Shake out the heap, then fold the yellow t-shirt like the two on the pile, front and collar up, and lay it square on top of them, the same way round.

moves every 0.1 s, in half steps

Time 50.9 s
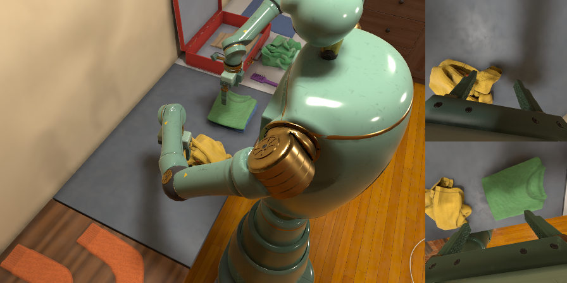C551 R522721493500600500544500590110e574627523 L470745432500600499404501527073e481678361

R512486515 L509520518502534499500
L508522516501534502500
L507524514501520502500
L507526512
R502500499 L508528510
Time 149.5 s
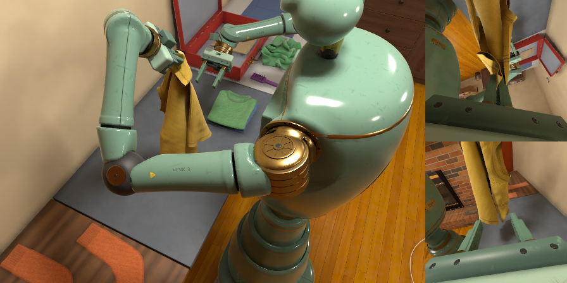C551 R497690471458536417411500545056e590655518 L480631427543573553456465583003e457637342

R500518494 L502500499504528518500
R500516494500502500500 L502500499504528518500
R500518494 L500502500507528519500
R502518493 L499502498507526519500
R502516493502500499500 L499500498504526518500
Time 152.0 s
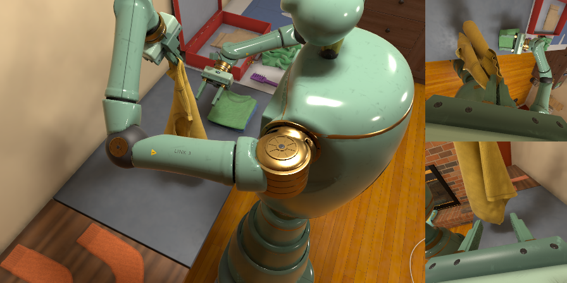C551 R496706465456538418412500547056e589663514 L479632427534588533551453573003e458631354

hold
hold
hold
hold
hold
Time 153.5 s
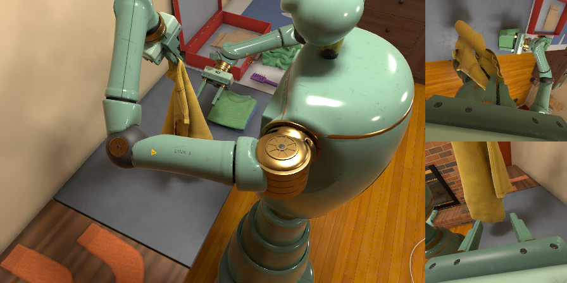C551 R496706465456538418412500547056e589663514 L479632427534588533551453573003e458631354

hold
hold
hold
hold
hold
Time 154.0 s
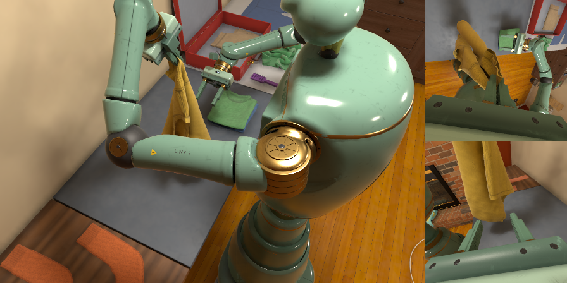C551 R496706465456538418412500547056e589663514 L479632427534588533551453573003e458631354

hold
hold
hold
hold
hold
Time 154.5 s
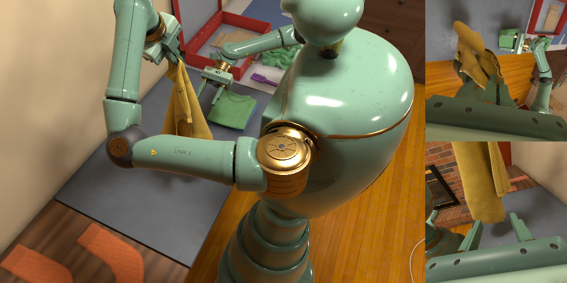C551 R496706465456538418412500547056e589663514 L479632427534588533551453573003e458631354

hold
hold
hold
hold
hold
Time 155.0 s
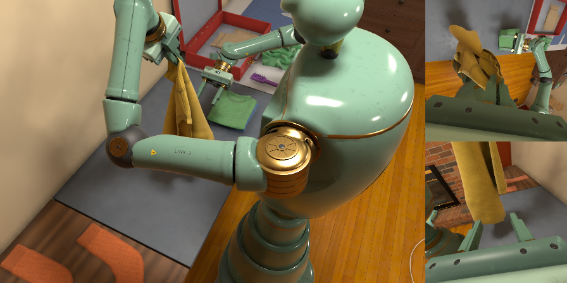C551 R496706465456538418412500547056e589663514 L479632427534588533551453573003e458631354

hold
hold
hold
hold
hold
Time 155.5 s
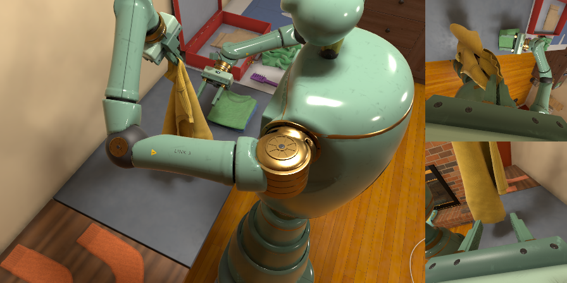C551 R496706465456538418412500547056e589663514 L479632427534588533551453573003e458631354

hold
hold
hold
R499498492497510503497
R498496482496520506500
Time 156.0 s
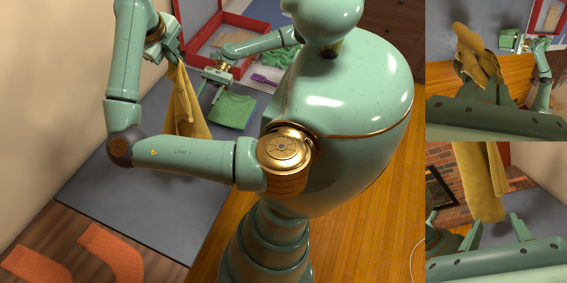C551 R496706465454537419413500549056e590663514 L479632427534588533551453573003e458631354

R498494477496524506500
R498494477495524504500 L502498499
R497496475495524504500
R498496477496524506500
R499496479496524506497
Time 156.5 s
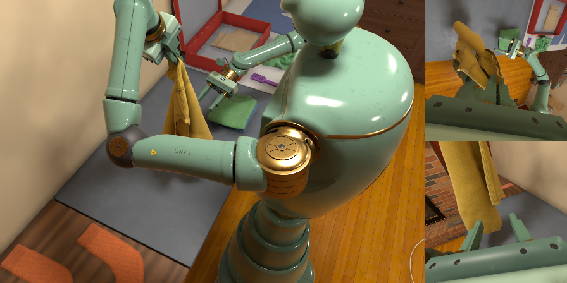C551 R495705459436531430426498567053e597665512 L479632427534588533551453573003e458631354

R499496479496524506496
R498496477496524506500
R498496477495524504500
R499496479495524504500
R499494479496524506497
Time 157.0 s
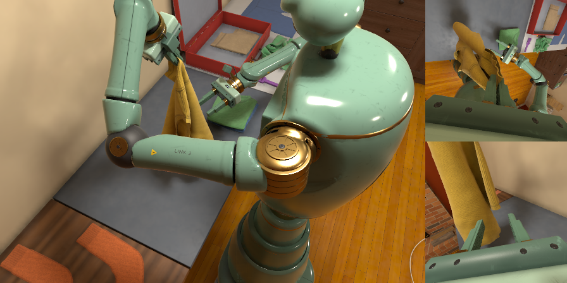C551 R494704453421526445443498582049e601668510 L479632427534588533551453573003e458630354

R499494479496524506500
R499494479495524504500
R499496479495524504500e499522485
R499496479496524506500e504532477
R499496481496524506500e504536471
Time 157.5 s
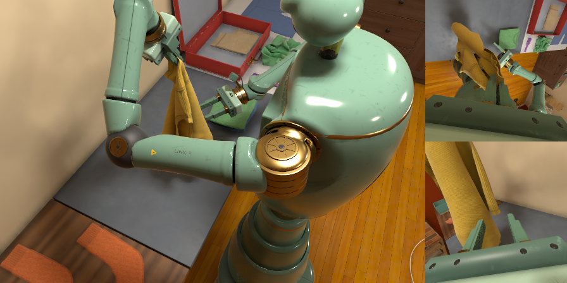C551 R494703448409520463462499592046e602673507 L479632427534588533551453573003e458631354

R499496481495524504497
R501498487497516503500
hold
hold
hold
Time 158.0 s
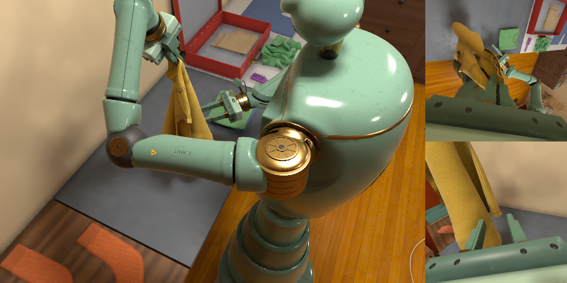C551 R494703445405517473473500596043e602678502 L479632427534588533551453573003e458631354

hold
hold
hold
hold
R497500499
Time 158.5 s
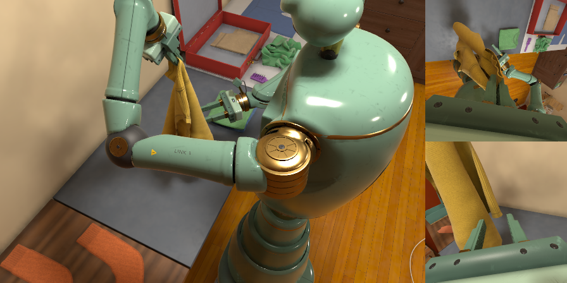C551 R494703445405517473473500596043e602678502 L479632427534588533551453573003e458631354

hold
hold
hold
R490498502500488500500
R479498506500474500500
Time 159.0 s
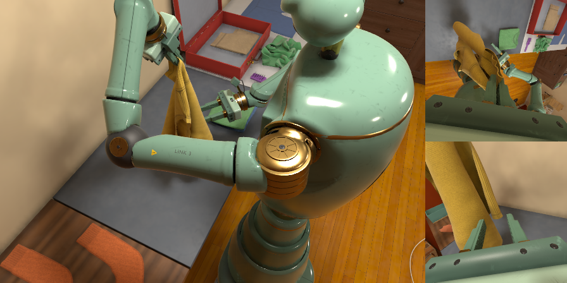C551 R492703445407517468467500594043e601677503 L479632427534588533551453573003e458631354

R473500508502470499500
R476500509502470499500
R479498506500468500500
R481500505500468500503
R483500506500470500500
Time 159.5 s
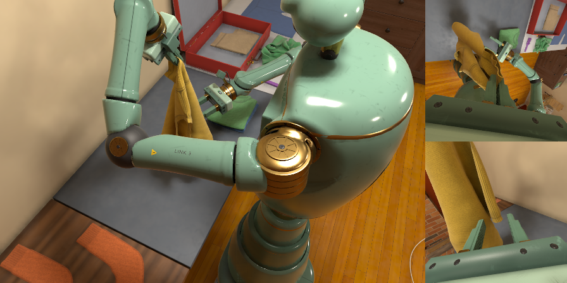C551 R486703447420517443442500581046e596677504 L479632427534588533551453573003e458631354

R483500506502470499500
R484500504502470499500
R488500502500470500500
R490498502500470500500e456496503
R492500503501470502500e453492505
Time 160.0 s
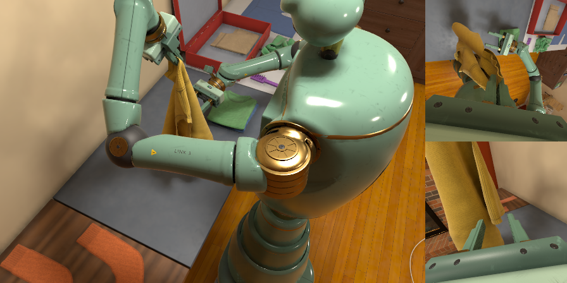C551 R482703448438517423422500563046e587678503 L479632427534588533551453573003e458630354

R496500501501470502500e454494502
R499500498502470499500
R501498497502468499500e455500493
R502498499500470500500
R500502494500482500500
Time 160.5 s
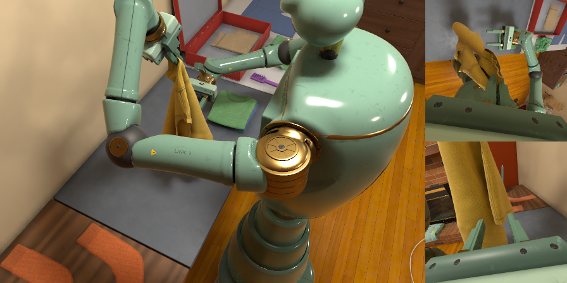C551 R482703448461517410408500540046e575678502 L479632427534588533551453573003e458631354

R498502488
R494502479
R491504471
R488506468
R488506466
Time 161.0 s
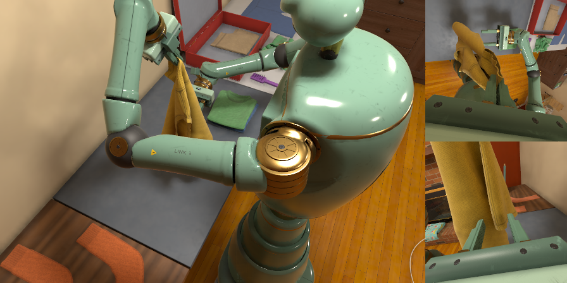C551 R479704442461517409408500539046e571679500 L479632427534588533551453573003e458631354

R488506466
R489504470
R492502479
R493502488
R497502492
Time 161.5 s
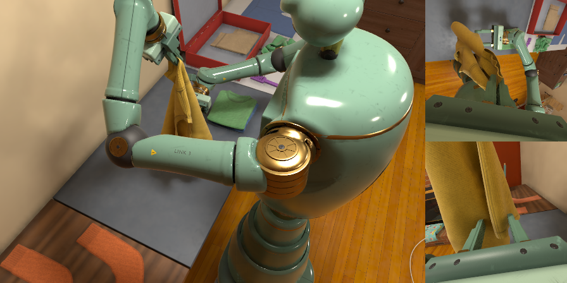C551 R477705436461517409408500539046e568681497 L479632427534588533551453573003e458631354

hold
hold
R502498499500500500490
R500498500500500500488
hold
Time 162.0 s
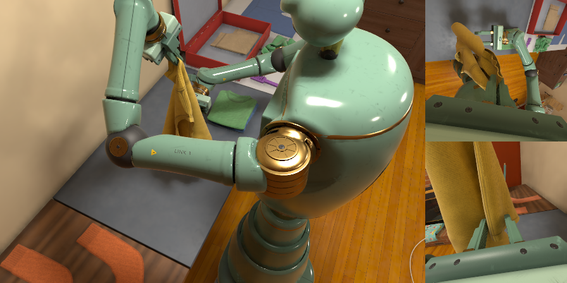C551 R477705436461517409408500539034e568681496 L479632427534588533551453573003e458631354

hold
R502500499500500500489
hold
hold
hold
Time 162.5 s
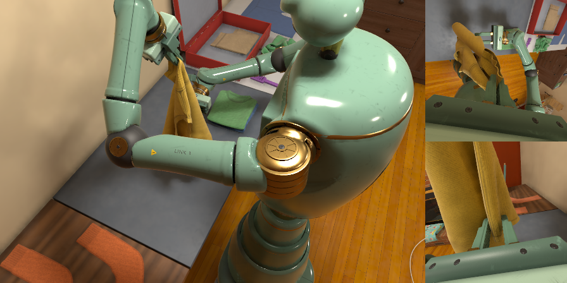C551 R477705436461517409408500539023e568681496 L479632427534588533551453573003e458631354

R500498500500500500490
R500498500500500500490
R500500500500500500497
R502500499
hold
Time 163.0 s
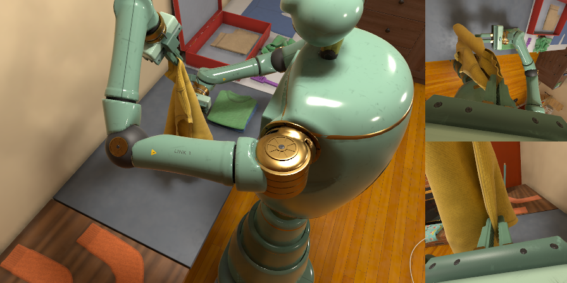C551 R477705436461517409408500539010e568681496 L479632427534588533551453573003e458631354

hold
R500500500500500500495
R500500500500500500495
hold
hold
hold
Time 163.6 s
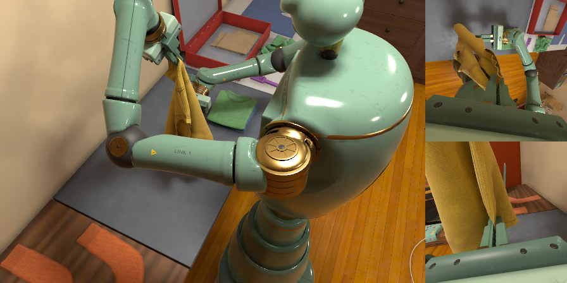C551 R477706436461517409408500539003e568681496 L479632427534588533551453573003e458631354

hold
hold
hold
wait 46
R508486504508500497500 L498504490502504506500
R514474510517502494500 L495508481504510511500e496502478
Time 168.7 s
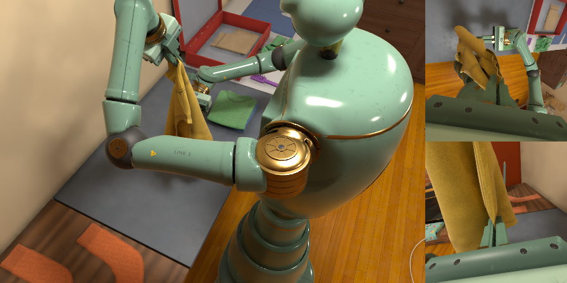C551 R477704437461521410408500539003e568680498 L479633426533589533553454571003e458631354

R518468515521502492500 L495510476507512512500e495502470
R516470515519502493500 L495510476506512511500e496502472
R516470513519502493500 L494512477506512511500e497506474
R516470513519502493500 L492512477506514511500e498510471
R516470513519502493500 L494510477506512511500e498508473
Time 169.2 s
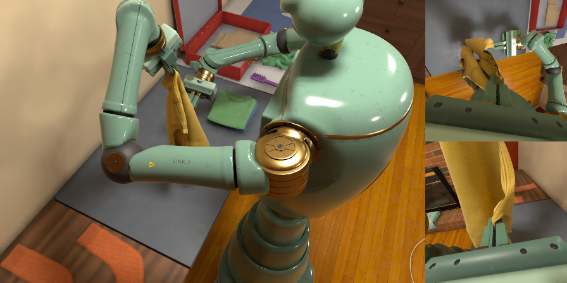C551 R482696441461539417409499542003e571669508 L477636420527590535566456561003e457632346

R516470515519502493500 L493510475504512511500e498506473
R518472515519500493500 L494510477505512513500e499512475
R517470513519500493500 L494510477507512512500e501516478
R516470513521502492500 L494510477506512511500e502518476
R516470515521502492500 L494512477506512511500
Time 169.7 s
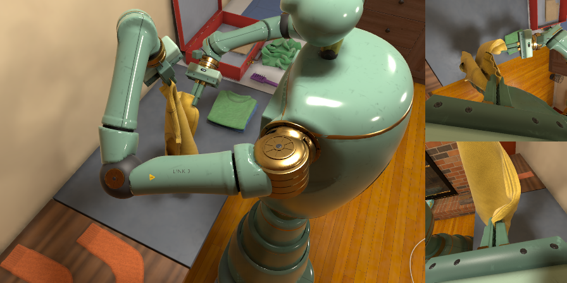C551 R486688445463556426410497543003e572658515 L475639414521590537576461551003e457636339

R516470513519500493500 L494510477506512511500
R517472513519500493500 L494512477504512511500e502512471
R516470513519502493500 L494510477505512513500e502508471
R516472515521502492500 L494510477506512511500e504510471
R516470515521502492500 L494510477506514511500e505514473
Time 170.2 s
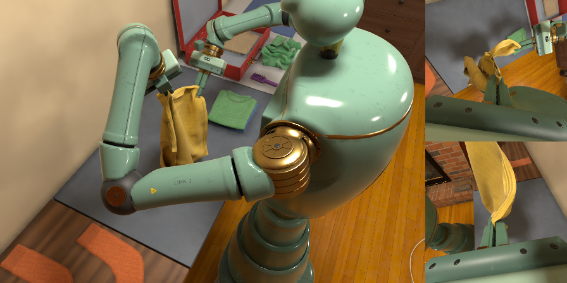C551 R490680449466571438410495544003e571647519 L473642408516590540585467540003e458640332

R516470513519502493500 L494510477506512511500
R516472513519502493500 L496512478506512511500
R518470515519502493500 L494512477505512513500
R518470515521502492500 L494510477505512513500
R516470513521500492500 L494510477506512511500e510516469
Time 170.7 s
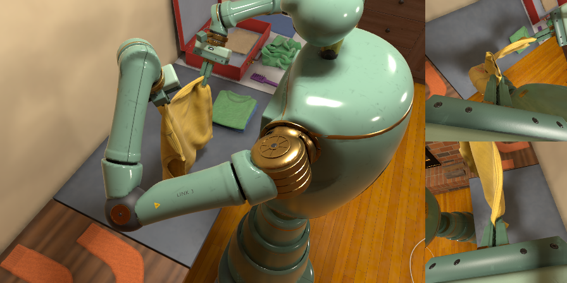C551 R494673453469582452411493545003e569638521 L471645402511589544592475529003e460645326

R516470513519500493500 L494512477506512511500e512516468
R516472513519502493500 L494512477507512512500e512516468
R516472513520502491500 L494510477507512512500
R516470515521502492500 L494510477504512511500
R516470513521502492500 L494510477504512511500
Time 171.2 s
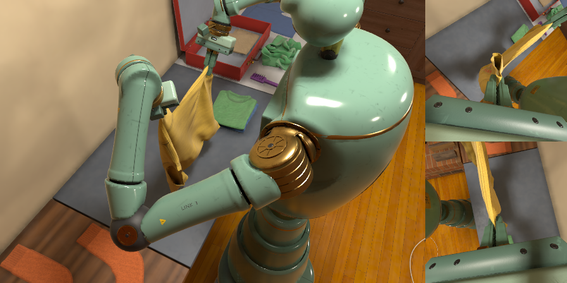C551 R498665456475591468411491545003e566628521 L469648396507588548597483517003e463650318

R516472513519502493500 L494510479504512511500
R510482509 L497506486
R503494503504500499500 L499502496501502502500
L500500500
hold
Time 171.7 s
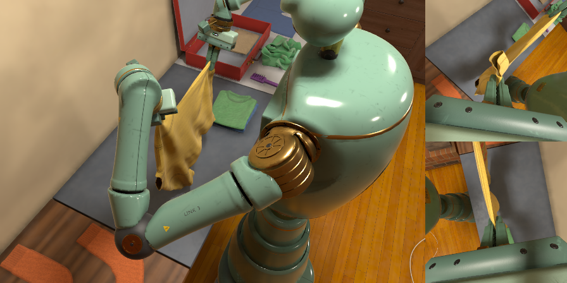C551 R500662458477594474411491545003e564623521 L468650393505587549598487512003e465653315

hold
hold
R502498499
hold
hold
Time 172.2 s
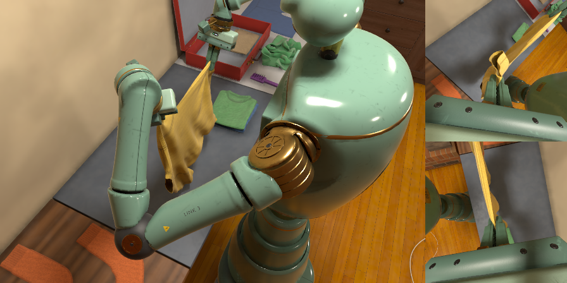C551 R500662458477594474411491545003e564623521 L468650393505587549598487512003e465653315

hold
hold
hold
hold
hold
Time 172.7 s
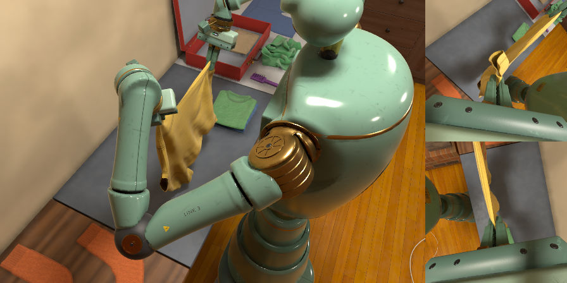C551 R500662458477594474411491545003e564623521 L468650393505587549598487512003e465653315

hold
hold
hold
hold
hold
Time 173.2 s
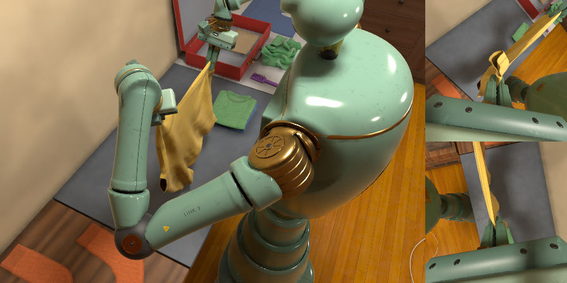C551 R500662458477594474411491545003e564623521 L468650393505587549598487512003e465653315

hold
hold
hold
hold
hold
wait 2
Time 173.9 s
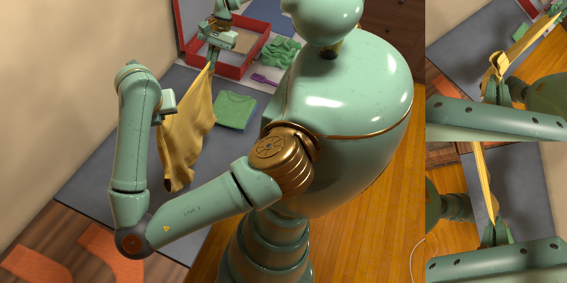C551 R500662458477594474411491545003e564623521 L468650393505587549598487512003e465653315

hold
hold
hold
hold
hold
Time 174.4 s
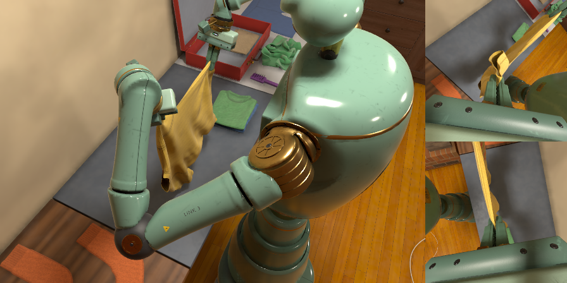C551 R500662458477594474411491545003e564623521 L468650393505587549598487512003e465653315

hold
hold
hold
hold
hold
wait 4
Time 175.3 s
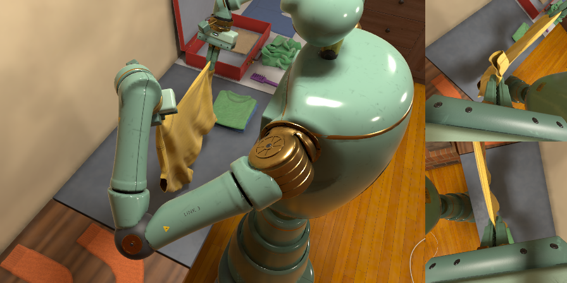C551 R500662458477594474411491545003e564623521 L468650393505587549598487512003e465653315

hold
hold
hold
hold
hold
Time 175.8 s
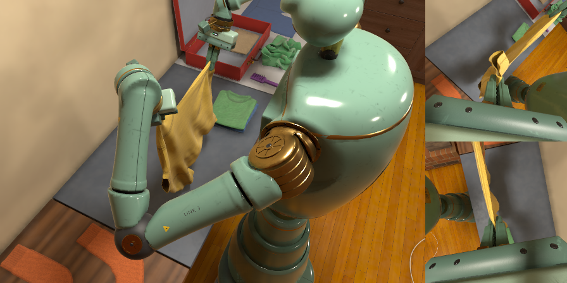C551 R500662458477594474411491545003e564623521 L468650393505587549598487512003e465653315

hold
hold
hold
R484424508 L484422508
R469358516 L468358516e455378534
R476388511 L474386512
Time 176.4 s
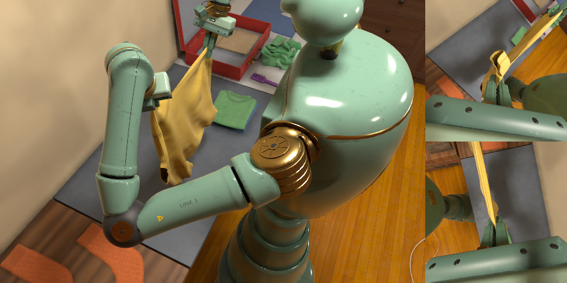C551 R496647460477594474411490545003e562614519 L465635395505587549598487512003e460640318

R487472505 L488470507
R463570516 L466568517503500501500e511558502
R438632529 L441632530e527614509
R449610523 L450610525
R488534507 L487534505500500500500
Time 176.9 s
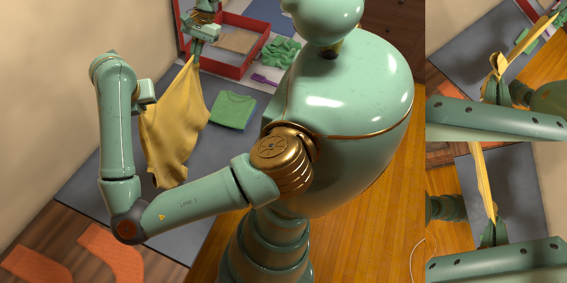C551 R486661464478594474411492545003e557623518 L455649400506587550598486512003e463651321

R555426475 L552424474
R600362454 L597360451
R580394464 L578394458
R524474489 L523474487
R453574522 L453572524e507570519
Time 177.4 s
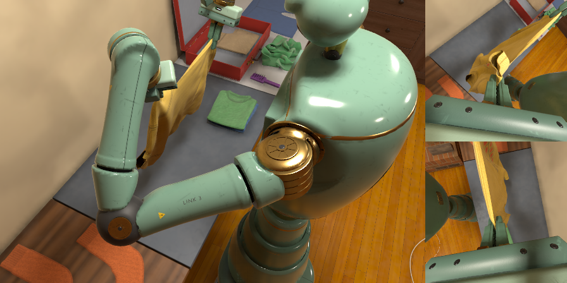C551 R500642457476594475411489545003e563611519 L469630393504586550599488512003e460634315

R415636540 L416634544e519628535
R438606529 L439608531e520600527
R486530507500500500500 L485532506e507530508
R531434484 L530434483e486446490
R553380476 L552378472e475392486
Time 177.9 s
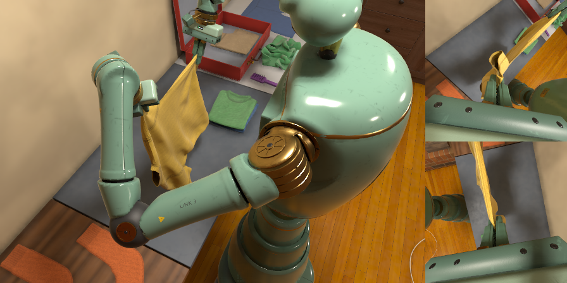C551 R490657462478594474411491545003e559621519 L459644398506587550598487512003e462647319

R541404483 L537404480e483412489
R516478492 L516478492
R514564493 L517564494
R527618486 L529618487
R527588486 L527588488
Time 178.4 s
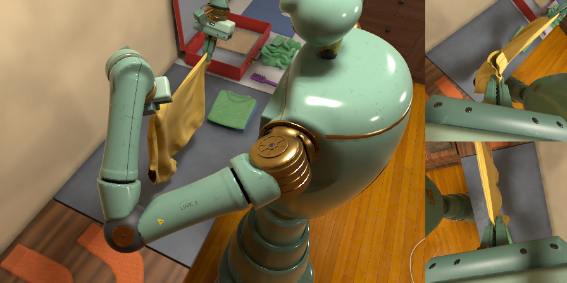C551 R498658459478594474411491545003e563620520 L467646394506587550598487512003e463647314

R514530493 L514530493
R504502500
R501500502
hold
hold
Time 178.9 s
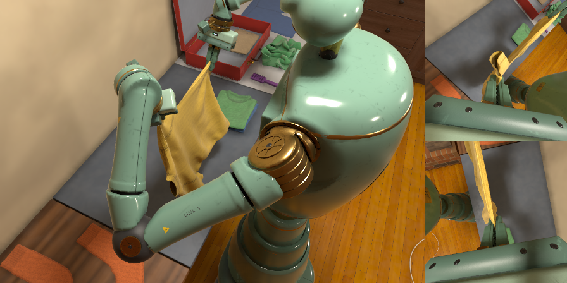C551 R500662458477594474411491545003e564623521 L468650393505587550598487512003e465650312

hold
hold
hold
hold
hold
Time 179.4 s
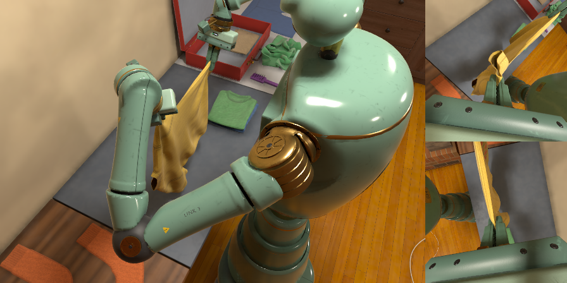C551 R500662458477594474411491545003e564623521 L468649393505587550598487512003e465650312

hold
hold
hold
B496500500
B485500500
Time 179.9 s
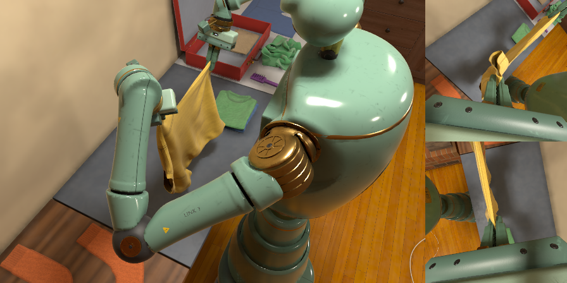C551 R500662458478594474411491545003e564623520 L468650393506587550598487512003e465650312

B470500500
L511496494 B457500501
B447501501
B442501501
B442500500
